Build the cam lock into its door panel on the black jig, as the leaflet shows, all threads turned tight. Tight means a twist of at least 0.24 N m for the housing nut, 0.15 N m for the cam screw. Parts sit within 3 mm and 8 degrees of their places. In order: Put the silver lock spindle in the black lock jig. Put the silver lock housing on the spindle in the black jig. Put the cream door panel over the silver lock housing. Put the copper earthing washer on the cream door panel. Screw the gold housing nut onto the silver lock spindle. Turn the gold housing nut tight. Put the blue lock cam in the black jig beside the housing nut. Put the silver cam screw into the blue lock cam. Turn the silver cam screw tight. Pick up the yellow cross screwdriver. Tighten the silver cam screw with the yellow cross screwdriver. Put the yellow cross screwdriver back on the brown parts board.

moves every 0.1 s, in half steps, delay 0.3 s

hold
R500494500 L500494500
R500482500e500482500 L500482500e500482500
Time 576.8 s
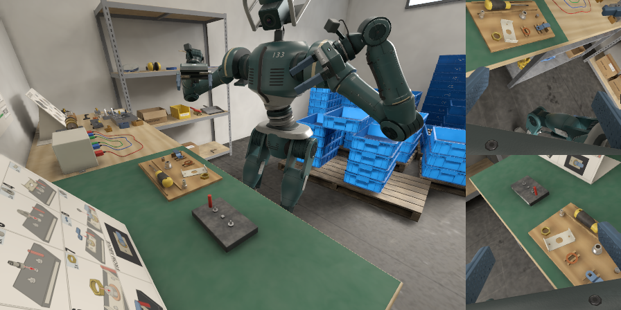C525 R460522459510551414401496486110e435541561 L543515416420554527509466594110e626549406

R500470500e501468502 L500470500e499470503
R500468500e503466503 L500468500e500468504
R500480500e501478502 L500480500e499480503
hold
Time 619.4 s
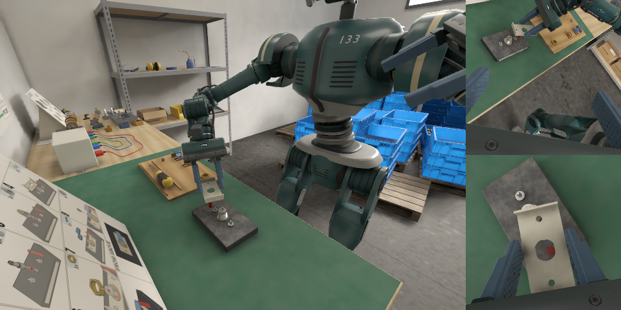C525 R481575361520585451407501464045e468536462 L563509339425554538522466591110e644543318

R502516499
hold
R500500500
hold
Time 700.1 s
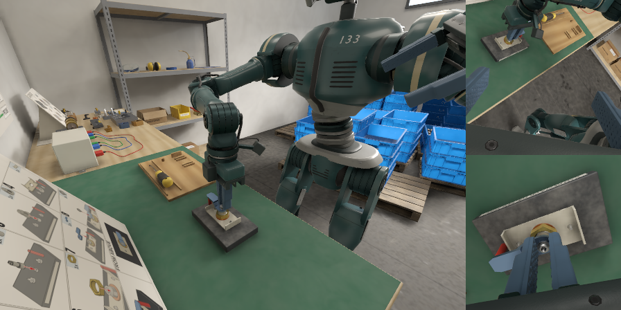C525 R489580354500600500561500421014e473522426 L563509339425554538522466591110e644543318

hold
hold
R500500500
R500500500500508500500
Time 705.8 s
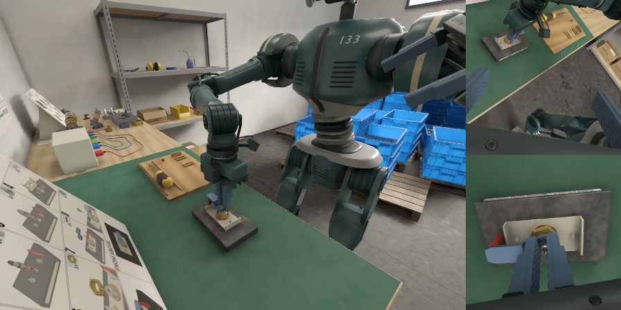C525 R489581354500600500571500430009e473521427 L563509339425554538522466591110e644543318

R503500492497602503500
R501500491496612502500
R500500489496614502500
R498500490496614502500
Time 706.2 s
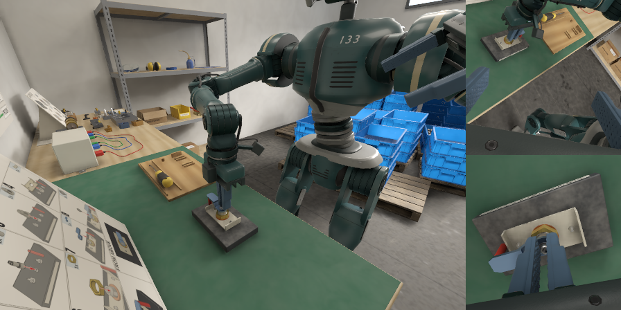C525 R489581354500600500543500410009e473522426 L563509339425554538522466591110e644543318

R496500491496616502500
R495500493496616502500e508520499
R493500494497616503500e510522498
R491500495497614503500
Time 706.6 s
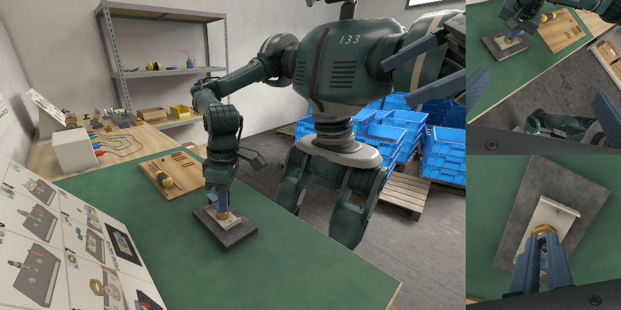C525 R489581352500600501463501407009e475525425 L563509339425554538522466591110e644543318

R492500497497614503500
R491500499496614502500
R492500501496614502500
R493500503499616503500
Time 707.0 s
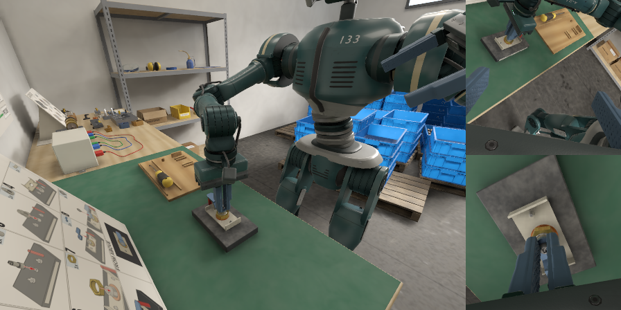C525 R488581351500600501406500466009e477529424 L563509339425554538522466591110e644543318

R493500505499616503500
R495498504498602501500
R497498503498576501500
R499500503498546501500
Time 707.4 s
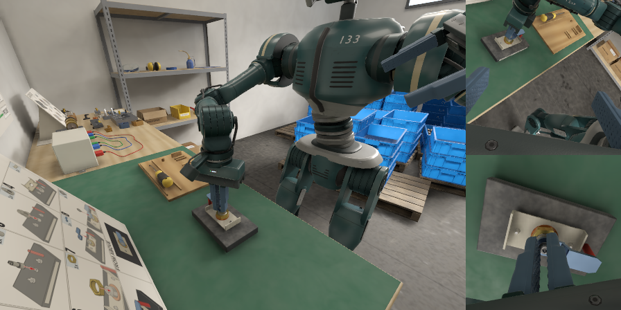C525 R486581351500600500412500547009e478532425 L563509339425554538522466591110e644543318

R500500500499520503500
R500500500500506500500
hold
hold
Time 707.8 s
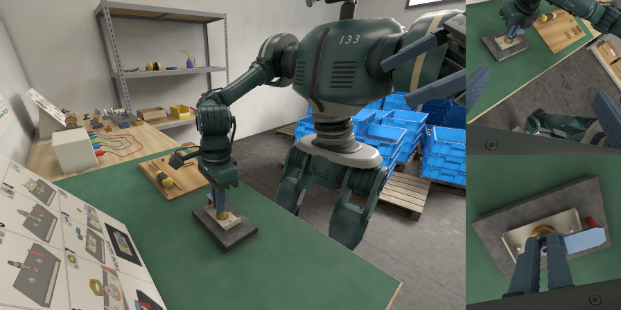C525 R485581352500600500451500587009e479535426 L563509339425554538522466591110e644543318

R500500500500500500510
R500500500500500500504
hold
hold
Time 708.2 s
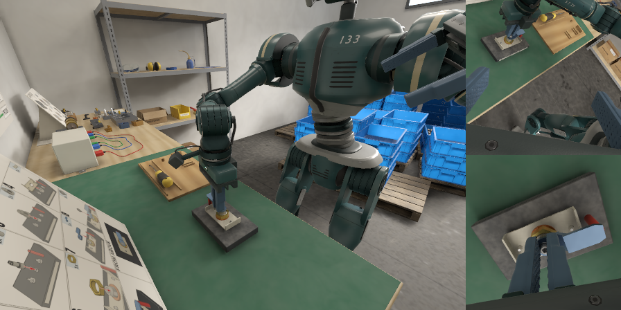C525 R485581352500600500454500589009e479535426 L563509339425554538522466591110e644543318

R502498499500480500500
R503496497502448499500e499494498
R502496495502418499500
R504498494502398499500
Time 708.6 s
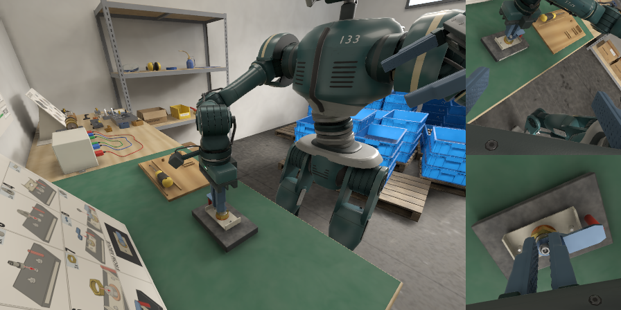C525 R485581352500600500453500588013e479535426 L563509339425554538522466591110e644543318

R505500496502390499500
R506500498501386497500
R506500500503384497500
R509500501504386498500e497488497
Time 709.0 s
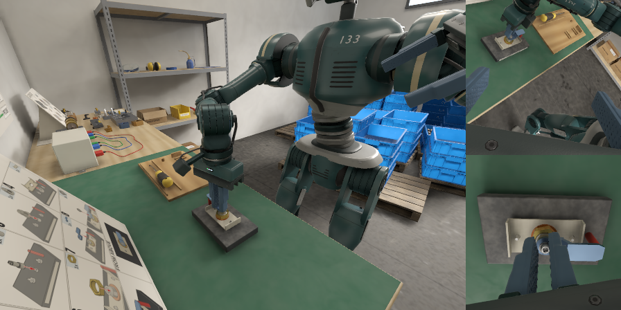C525 R486580351500600500410500544013e478531424 L563509339425554538522466591110e644543318

R509500501502386499500
R508500503501386497500
R504500505501386497500
R505502507504386498500
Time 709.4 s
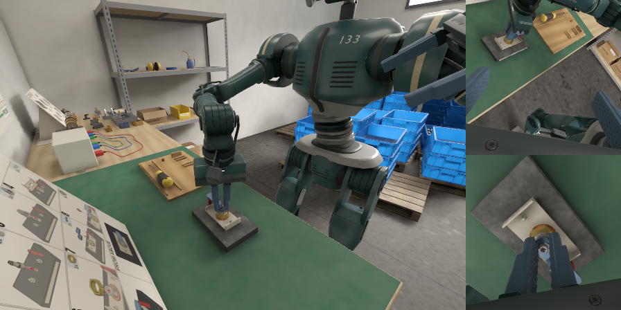C525 R488580351500600500404500473013e477528424 L563509339425554538522466591110e644543318

R503500507504386498500
R503500507504386498500
R501502508501386497500e492492507
R499502509501386497500e493496509
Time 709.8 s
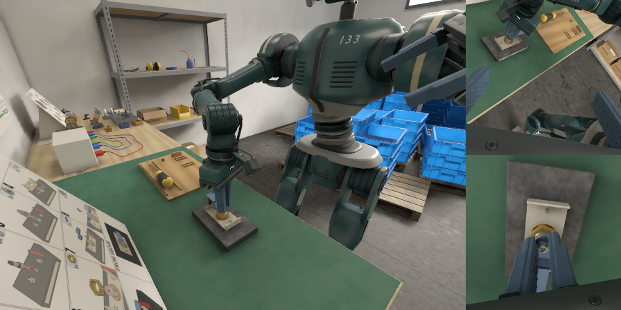C525 R489580352500600500466500406013e475524425 L563509339425554538522466591110e644543318

R497504508504400498500
R496504506502424499500
R497504503502452499500
hold
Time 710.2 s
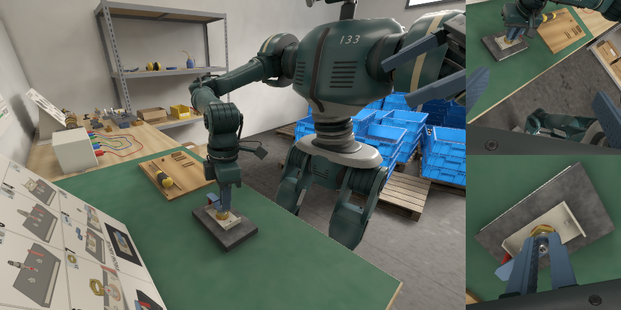C525 R489580354500600500546500411013e473522426 L563509339425554538522466591110e644543318

R500504500500496500487
R499504498500500500500
hold
R498506501
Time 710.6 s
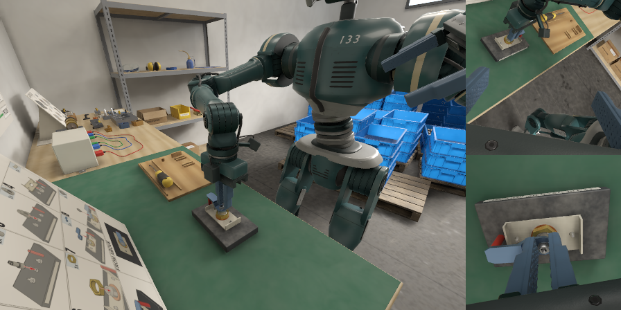C525 R489580354500600500570500428013e473521426 L563509339425554538522466591110e644543318

R498506501500520500500
R499506498500554500500
R500506496498584501500
R501506493499604503500
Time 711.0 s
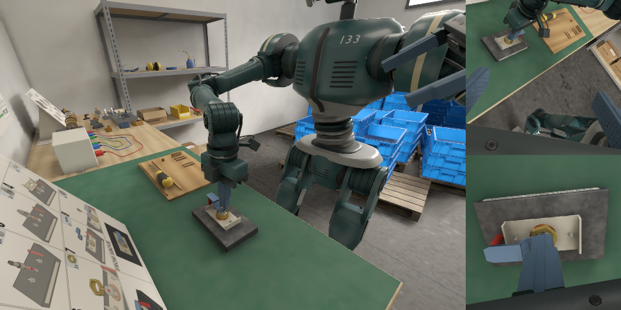C525 R489580354500600500570500429000e473521426 L563509339425554538522466591110e644543318

R501506491499614503500
R499506492498616501500
R497506493496616502500
R496506491496616502500
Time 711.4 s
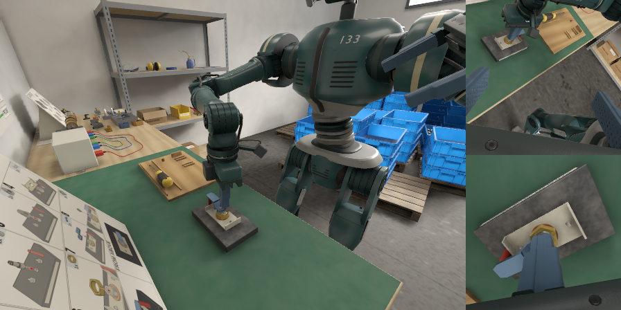C525 R490580353500600500525500403000e474523426 L563509339425554538522466591110e644543318

R494506492498616501500
R495506493498616501500e512524497
R494506496496616502500
R493506499497616503500
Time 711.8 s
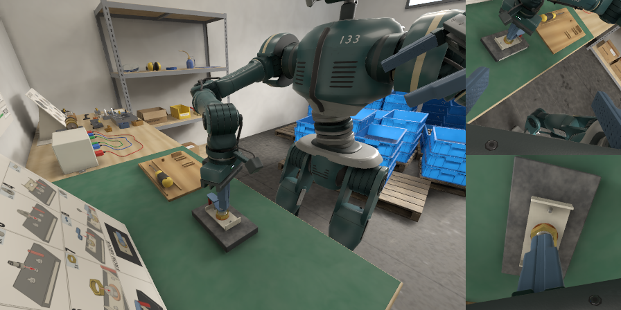C525 R489580352500600500445500416000e475525425 L563509339425554538522466591110e644543318

R493506499497618503500
R494504500498616501500
R494504502498616501500
R494504502496616502500
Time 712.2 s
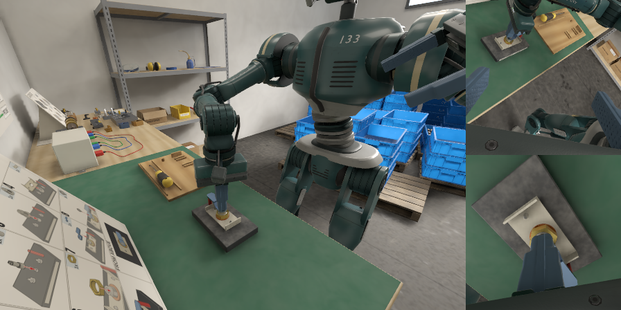C525 R487580351500600500401500484000e477529424 L563509339425554538522466591110e644543318

R495504504496604502500
R497504503498580501500
R499504503500550500500
R501504502500524500500
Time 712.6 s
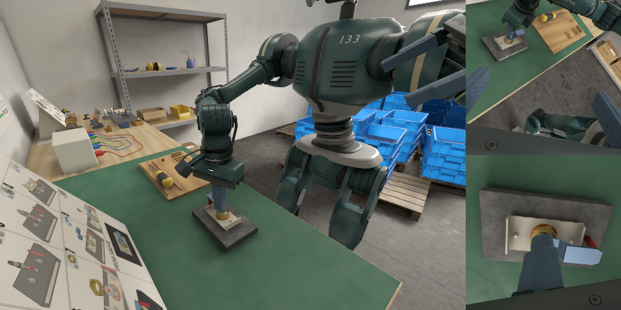C525 R486580352500600500427500569000e478533425 L563509339425554538522466591110e644543318

R500504500
hold
hold
hold
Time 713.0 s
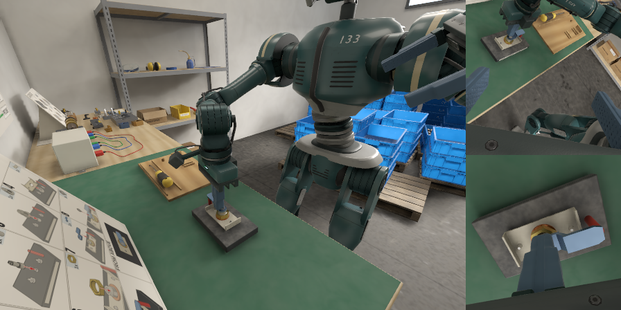C525 R486580352500600500451500587000e479534426 L563509339425554538522466591110e644543318

R500500500
R500498500500496500515
R501498497500466500500
R502498495502432499500
R504498494502408499500e498488494
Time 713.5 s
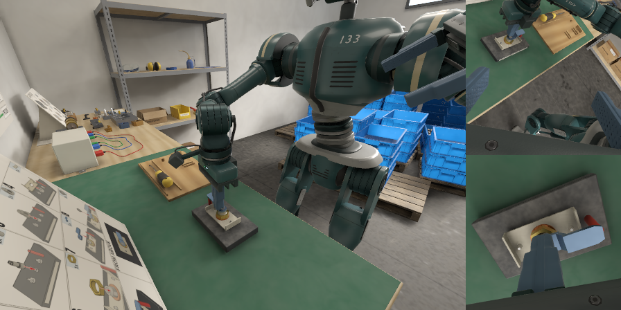C525 R485580352500600500451500587000e479534426 L563509339425554538522466591110e644543318

R507500495502394499500
R507500497502388499500
R506500498502386499500
R506502500503386497500
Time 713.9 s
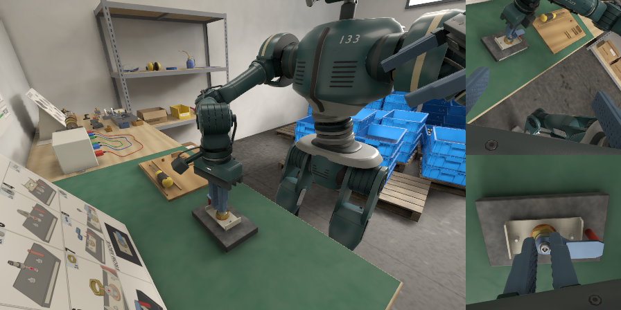C525 R486580351500600500420500559015e478532425 L563509339425554538522466591110e644543318

R507500501503386497500
R508500503502386499500e494490502
R506500504502386499500
R507502506504386498500
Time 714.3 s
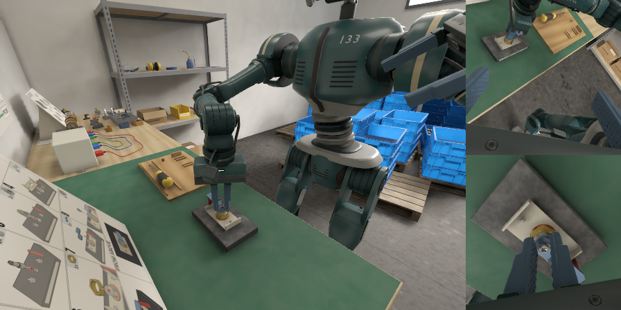C525 R488580351500600500402500481015e477528424 L563509339425554538522466591110e644543318

R505500507503388497500
R503500507503388497500
R501500508502386499500
R499500509502386499500e492492507
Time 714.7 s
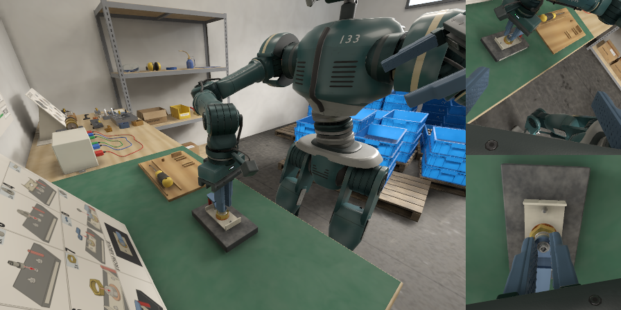C525 R489580352499600500448500414015e475525424 L563509339425554538522466591110e644543318

R497500508504390498500
R498500505503412497500
R499500503501438497500
R499500503500466500500
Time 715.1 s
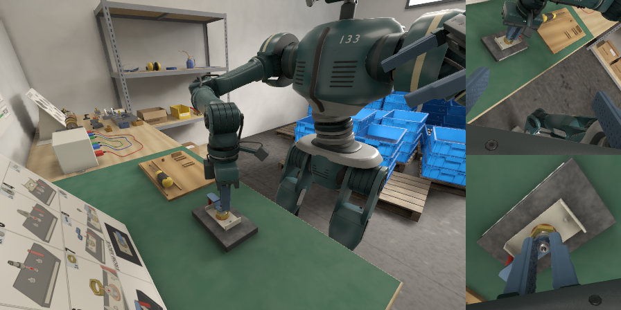C525 R489580354499600500537500407015e473522426 L563509339425554538522466591110e644543318

hold
hold
hold
R500504500
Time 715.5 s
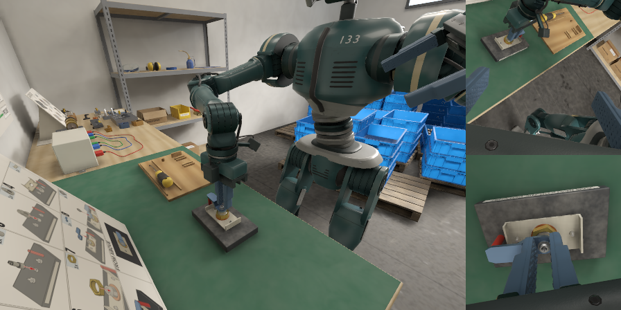C525 R489580354500600500569500428015e473521426 L563509339425554538522466591110e644543318

R498506501
R498506501
R498502501500500500485
R500502500
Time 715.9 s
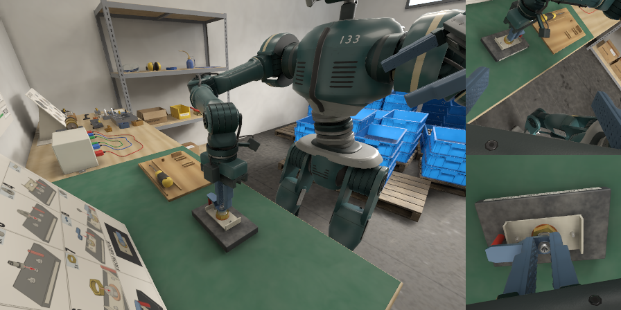C525 R489581354500600500570500428015e473521427 L563509339425554538522466591110e644543318

hold
hold
R500500500500506500500
R501500497500534500500
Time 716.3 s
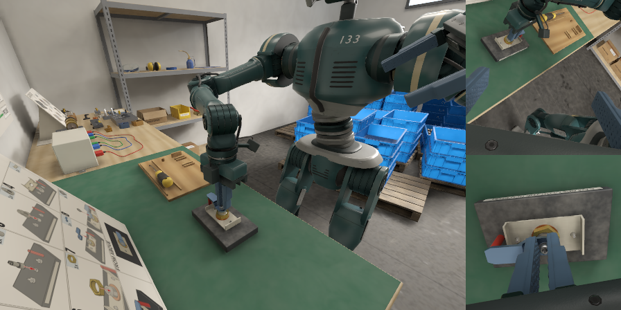C525 R489581354500600500570500428010e473521427 L563509339425554538522466591110e644543318

R502500495498568501500
R501502493498594501500
R501502493498606501500
R501502491497610503500
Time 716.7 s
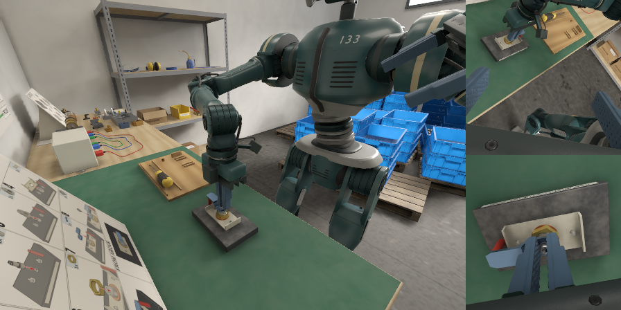C525 R489581354500600500557500418009e473522426 L563509339425554538522466591110e644543318

R499500492497612503500
R496500491496612502500
R496500491496612502500
R495500493496614502500e510522498
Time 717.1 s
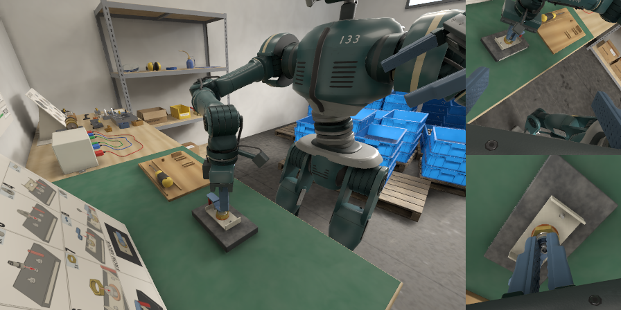C525 R489581353499600501484500401009e474524425 L563509339425554538522466591110e644543318

R493500494496612502500
R492502497497612503500
R492500497497614503500
R491500499497614503500
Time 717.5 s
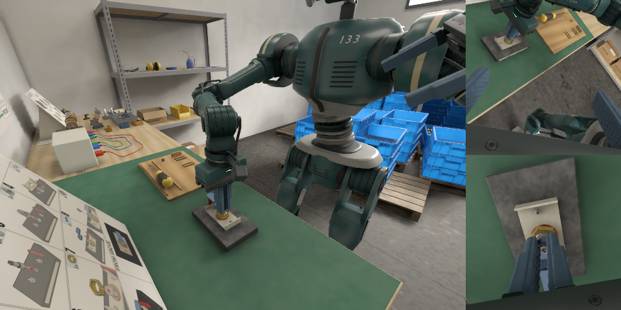C525 R488581351501600500411501454009e476528424 L563509339425554538522466591110e644543318

R492500501496612502500
R493500503498612501500
R495500504499608503500
R497500503499588503500
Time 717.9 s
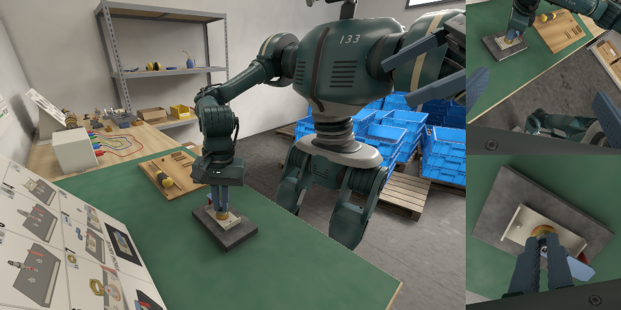C525 R487581351500600500403500524009e477531425 L563509339425554538522466591110e644543318

R497500503498562501500
R498500501500532500500
R500500500500510500500
hold
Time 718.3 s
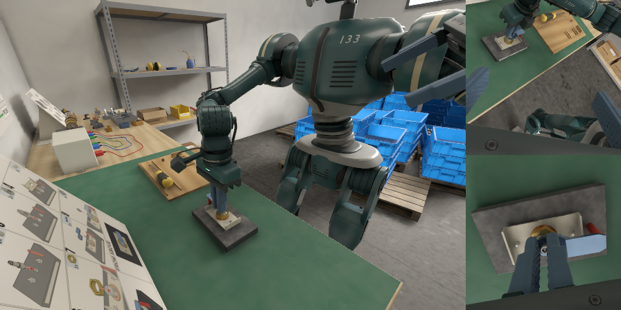C525 R486581352500600500442500581009e479534425 L563509339425554538522466591110e644543318

hold
R500500500500500500510
R500500500500500500504
hold
hold
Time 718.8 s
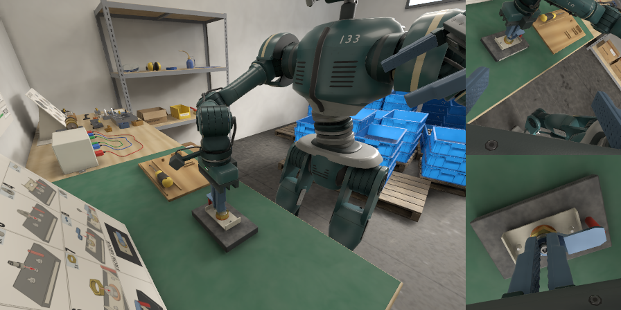C525 R486581352500600500449500586009e479535426 L563509339425554538522466591110e644543318

R501500497500482500500
R501498497500450500500
R503496497502418499500e497490497
R505498496502400499500
